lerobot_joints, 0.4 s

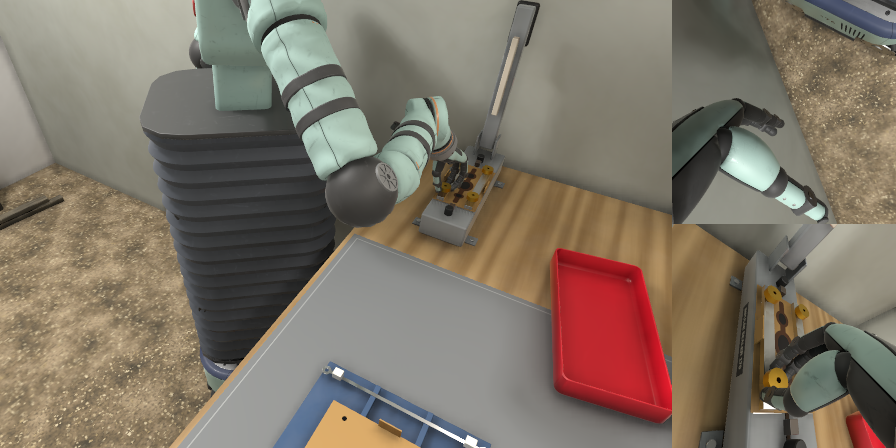R joints 17 52 -46 123 39 -73 67, 375 -190 837, -1 -1 -100, 95 31 -1, 16, tips 14 24 104, 20 53 105, 5 53 104. L joints -28 10 0 51 0 -30 0, -103 383 500, -68 30 -67, -70 -1 71, 81, tips 13 10 103, 18 -89 104, 3 -89 105. Torso joints 310. Base. Camera -2 -906 1366, 15 75 -64, 98 -17 3
{"right_j1.pos": 17.4, "right_j2.pos": 52.5, "right_j3.pos": -46.0, "right_j4.pos": 122.7, "right_j5.pos": 39.3, "right_j6.pos": -73.1, "right_j7.pos": 66.7, "right_grip.pos": 20, "right_thumb_x.pos": 13.9, "right_thumb_y.pos": 24.4, "right_thumb_z.pos": 104.0, "right_index_x.pos": 20.2, "right_index_y.pos": 53.4, "right_index_z.pos": 104.9, "right_middle_x.pos": 4.6, "right_middle_y.pos": 53.1, "right_middle_z.pos": 104.5, "left_j1.pos": -28.4, "left_j2.pos": 10.0, "left_j3.pos": 0.0, "left_j4.pos": 50.8, "left_j5.pos": -0.1, "left_j6.pos": -30.4, "left_j7.pos": 0.2, "left_grip.pos": 100, "left_thumb_x.pos": 12.7, "left_thumb_y.pos": 10.3, "left_thumb_z.pos": 103.3, "left_index_x.pos": 17.8, "left_index_y.pos": -89.0, "left_index_z.pos": 104.3, "left_middle_x.pos": 3.4, "left_middle_y.pos": -89.5, "left_middle_z.pos": 105.3, "t1.pos": 310.5, "forward.pos": 0.0, "left.pos": 0.0, "turn_left.pos": 0.0}

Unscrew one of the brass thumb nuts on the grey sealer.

{"right_j1.pos": 39.7, "right_j2.pos": 66.1, "right_j3.pos": -67.3, "right_j4.pos": 111.1, "right_j5.pos": 83.3, "right_j6.pos": -38.7, "right_j7.pos": -8.5, "right_grip.pos": 2, "right_thumb_x.pos": 13.2, "right_thumb_y.pos": 40.4, "right_thumb_z.pos": 98.9, "right_index_x.pos": 18.4, "right_index_y.pos": 46.2, "right_index_z.pos": 102.8, "right_middle_x.pos": 4.6, "right_middle_y.pos": 46.1, "right_middle_z.pos": 101.5, "left_j1.pos": -28.5, "left_j2.pos": 10.0, "left_j3.pos": 0.0, "left_j4.pos": 50.8, "left_j5.pos": -0.1, "left_j6.pos": -30.4, "left_j7.pos": 0.2, "left_grip.pos": 100, "left_thumb_x.pos": 12.7, "left_thumb_y.pos": 10.3, "left_thumb_z.pos": 103.3, "left_index_x.pos": 17.8, "left_index_y.pos": -89.0, "left_index_z.pos": 104.3, "left_middle_x.pos": 3.4, "left_middle_y.pos": -89.5, "left_middle_z.pos": 105.3, "t1.pos": 310.4, "forward.pos": 0.1, "left.pos": 0.0, "turn_left.pos": 0.0}
